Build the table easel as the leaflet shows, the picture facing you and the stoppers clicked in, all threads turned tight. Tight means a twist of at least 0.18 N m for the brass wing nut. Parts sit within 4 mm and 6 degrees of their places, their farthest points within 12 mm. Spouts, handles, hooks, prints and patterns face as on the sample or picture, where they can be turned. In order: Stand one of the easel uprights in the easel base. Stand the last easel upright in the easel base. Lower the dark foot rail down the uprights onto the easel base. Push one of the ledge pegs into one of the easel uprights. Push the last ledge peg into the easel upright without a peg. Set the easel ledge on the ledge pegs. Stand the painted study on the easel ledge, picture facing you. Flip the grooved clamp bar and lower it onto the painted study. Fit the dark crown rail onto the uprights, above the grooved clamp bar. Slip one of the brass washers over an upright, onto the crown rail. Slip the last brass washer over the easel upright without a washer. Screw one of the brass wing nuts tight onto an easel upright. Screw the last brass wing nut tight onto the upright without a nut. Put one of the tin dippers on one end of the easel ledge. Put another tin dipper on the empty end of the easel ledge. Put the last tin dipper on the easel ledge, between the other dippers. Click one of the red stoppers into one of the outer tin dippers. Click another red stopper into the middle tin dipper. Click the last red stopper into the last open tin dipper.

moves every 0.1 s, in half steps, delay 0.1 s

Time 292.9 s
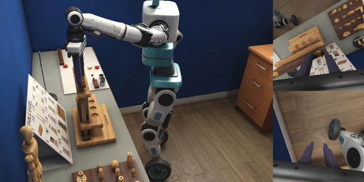C533 R551818735500600500495500400036e586683741 L446642495500600500505500400043e510603521

L500502500500398500500
L500502500499398502500
L500500500499396502500
L500498500500396500500e500490503
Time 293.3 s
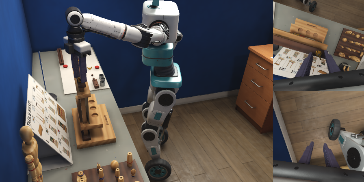C533 R551818735500600500495500400036e586683741 L446642495500600499574500433043e510603521

L500500500500398500500
L500500500500398500500
L500500500500398500500
L500500500500398500500
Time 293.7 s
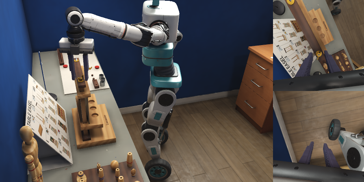C533 R551818735500600500495500400036e586683741 L446642495500600500600500506043e510602522

L500500500500398500500
L500500500500396500500
L500500500500396500500
L500500500500398500500e502494501
